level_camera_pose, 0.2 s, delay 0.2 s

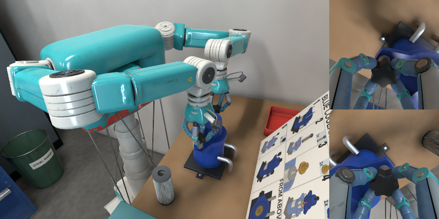R 61 409 457, 0 100 0, -92 0 40, 30, tips 0 -22 123, 23 0 123, 0 22 123, -22 0 123. L 145 411 612, 0 100 0, 76 0 -65, 30, tips 0 22 122, 23 0 122, 0 -22 122, -23 0 122. Base. Camera 596, -6 54 84, 99 12 0
R515602364500600500408500540030t500500500i500500500m500500500r500500500 L536603403500600500576500435030t500500500i500500500m500500500r500500500 B500500500

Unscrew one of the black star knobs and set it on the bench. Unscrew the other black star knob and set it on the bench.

R515602364500600500402500480015t500523487i469500481m500470482r532500480 L536601403499600500598501522015t500480489i471501483m500528483r530501482
